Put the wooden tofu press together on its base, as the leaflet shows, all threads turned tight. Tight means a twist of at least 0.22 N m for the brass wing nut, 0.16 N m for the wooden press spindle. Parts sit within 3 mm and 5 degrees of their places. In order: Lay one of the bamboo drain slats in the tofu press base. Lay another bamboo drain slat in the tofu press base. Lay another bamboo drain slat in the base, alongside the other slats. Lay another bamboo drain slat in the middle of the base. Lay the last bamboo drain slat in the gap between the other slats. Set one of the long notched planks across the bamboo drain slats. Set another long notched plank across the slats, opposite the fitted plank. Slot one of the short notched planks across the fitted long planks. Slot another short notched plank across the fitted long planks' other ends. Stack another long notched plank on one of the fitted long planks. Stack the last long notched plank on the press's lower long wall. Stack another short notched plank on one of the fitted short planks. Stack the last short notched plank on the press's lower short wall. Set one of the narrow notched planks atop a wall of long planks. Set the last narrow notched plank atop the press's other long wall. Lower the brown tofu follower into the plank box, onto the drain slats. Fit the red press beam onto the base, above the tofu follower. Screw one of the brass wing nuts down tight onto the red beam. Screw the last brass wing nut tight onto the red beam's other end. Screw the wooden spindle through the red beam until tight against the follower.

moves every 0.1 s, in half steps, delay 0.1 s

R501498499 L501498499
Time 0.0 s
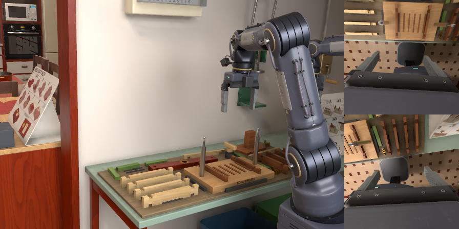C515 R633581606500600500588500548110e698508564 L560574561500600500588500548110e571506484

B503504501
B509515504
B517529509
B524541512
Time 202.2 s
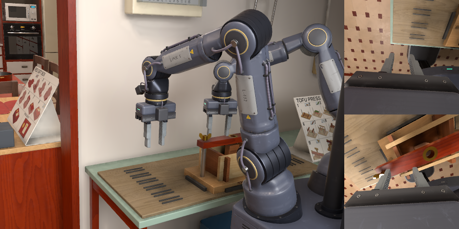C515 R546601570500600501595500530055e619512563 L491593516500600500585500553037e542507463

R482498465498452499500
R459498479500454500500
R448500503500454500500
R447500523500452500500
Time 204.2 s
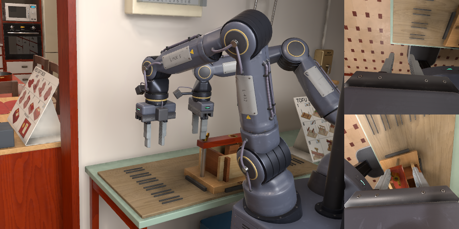C515 R525601569501600501457500590055e602528574 L491593516500600500585500553037e542507463

R481500540499454502500
R506500539499456502500
R526498533502472501500
R535498527
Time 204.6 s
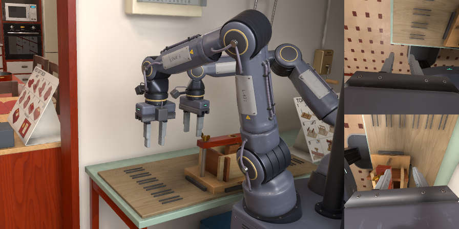C515 R525601577500600501432500574055e602531579 L491593516500600500585500553037e542507463

R529498518
R515500507500500500500
R504498498
hold
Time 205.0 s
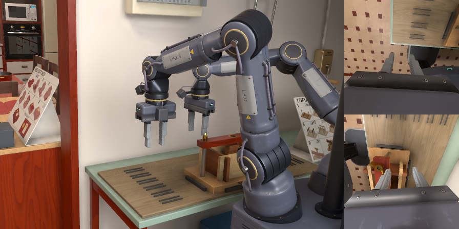C515 R527601579500600501432499574055e605529580 L491593516500600500585500553037e542507463

hold
hold
R523498493
R541498484
R540498466
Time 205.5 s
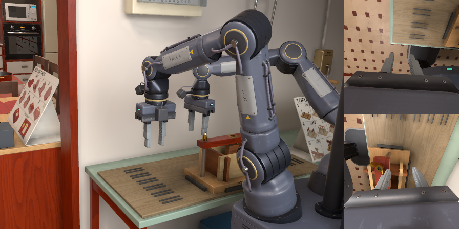C515 R530601578500600501432499574054e608527580 L491593516500600500585500553037e542507463

R525498454
R500498452
R480500461
R464500470
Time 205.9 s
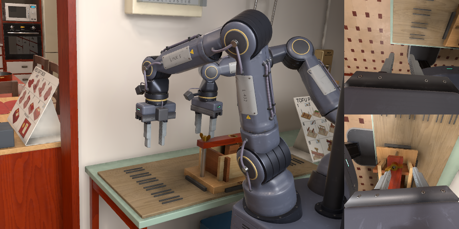C515 R532601570500600501432499574055e608525577 L491593516500600500585500553037e542507463

R462500478
R486502489
R520506498
R538508503
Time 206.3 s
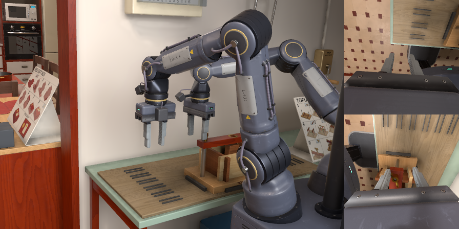C515 R527602566500600501432500574055e604527576 L491594516500600500585500553037e542507463

R538506500
R524504499
hold
hold
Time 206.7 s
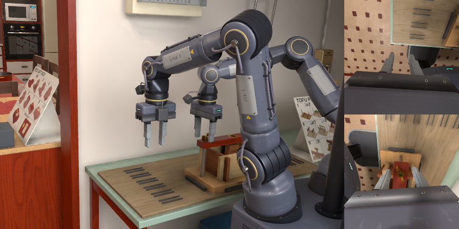C515 R533603567500600501432499574055e608525577 L491593516500600500585500553037e542507463

R503498499500500500460
R503498499500500500460
R503498499500500500460
hold
R503500499
R503500499500500500460
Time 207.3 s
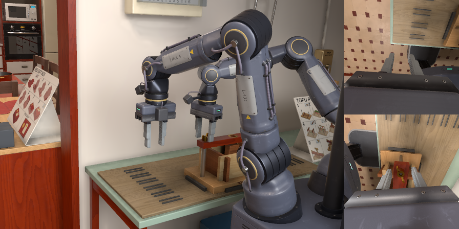C515 R533603567500600501432500574035e608525577 L491593516500600500585500553037e542507463

R503500499500500500473
hold
R501498503499506502500
R501498503499538502500e501500498
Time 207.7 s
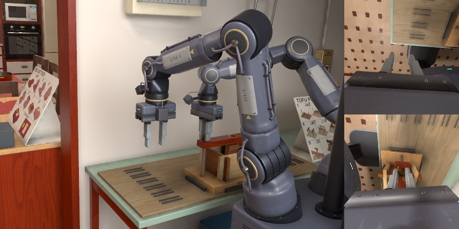C515 R533603566500600500433500574016e608525577 L491593516500600500585500553037e542507464

R501498503502574501500
R501498503502596501500
R501498503502598501500
R501498503502598501500
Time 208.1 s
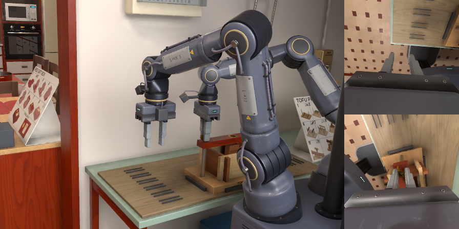C515 R533603566500600500478500598016e608523573 L491593516500600500585500553037e542507464

R501498503502596501500
R499498502502584501500
R500498500502570501500
R500498500502560501500
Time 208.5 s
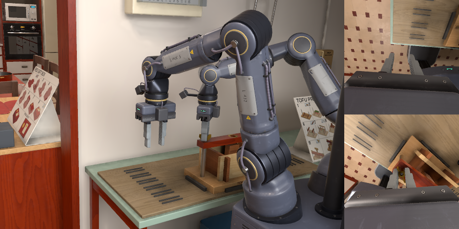C515 R533603567501600500539500592016e607521568 L491593516500600500585500553037e542507464

R500498500501560503500
R500498500501558503500
R500498500502558501500
R500498500502558501500
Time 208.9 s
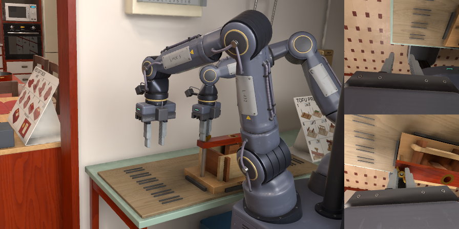C515 R533603567501600500573500569016e607519565 L491593516500600500585500553037e542507463

R500498500502558501500
R500498500502558501500
R500498500502558501500
R500498500502558501500e498496489
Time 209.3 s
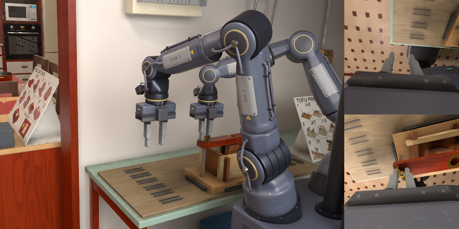C515 R533603567501600500594499535016e607518562 L491593516500600500585500553037e542507463

R498498499502560501500
R498498499502560501500
R498498499502558501500
R498498499502558501500
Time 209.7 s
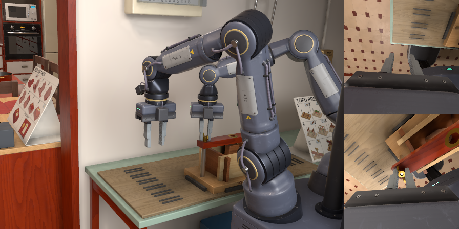C515 R534604567501600500599499489016e606517559 L491593516500600500585500553037e542507464

R498498499502558501500
R498498499502558501500
R498498499502558501500
R497498501502558501500
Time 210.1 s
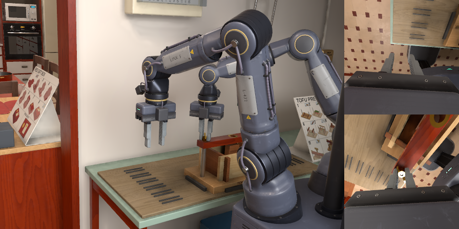C515 R534604567501600500589499455016e605517555 L491593516500600500585500553037e542507464

R497498501501560503500
R497498501501558503500
R497498501501558503500
R503498499500500500500
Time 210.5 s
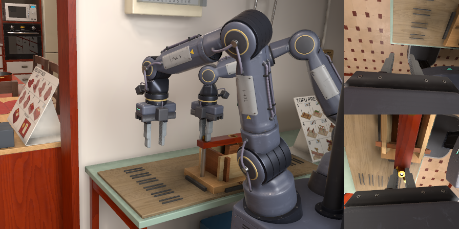C515 R534604567501600500565500424016e605516552 L491593516500600500585500553037e542507464

hold
hold
hold
hold
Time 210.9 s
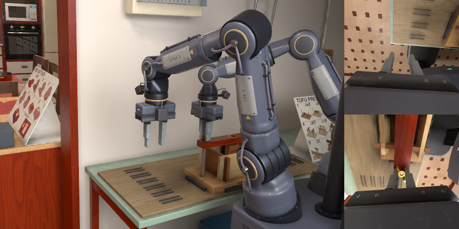C515 R534604567501600500567500426016e605516552 L491593516500600500585500553037e542507464

R503498499500498500515
hold
hold
hold
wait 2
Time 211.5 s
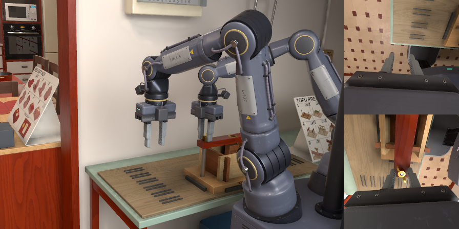C515 R534603567501600500568500426031e605516552 L491593516500600500585500553037e542507463

hold
hold
R503480499
R506456502 L503496499
R519428507 L509484508
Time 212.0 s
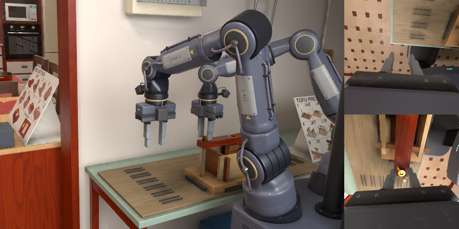C515 R534598567501600500568500427031e606515552 L491593516500600500585500553037e542507463

R540416516 L520474525
R572436532 L543476558
R600470545 L562488589
R616498553 L575500609
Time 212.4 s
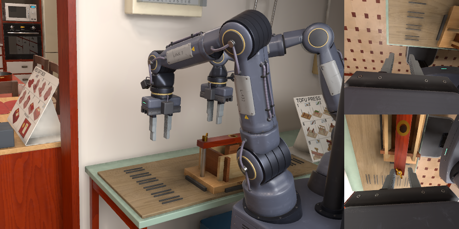C515 R547587573501600500568500427031e620509554 L498590527500600500585500553037e541507466

R617510551 L576506612
R619516552500500500500 L576508612
R619514552 L577506613
R620514553500500500500 L577506613
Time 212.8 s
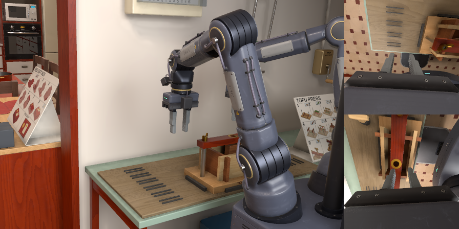C515 R571590584500600500568500427031e639505557 L513591551500600500585500553037e536507480

R619516552 L577506613
R617516551 L576508612
R617516551 L576508612
R619516552500500500500 L577508613
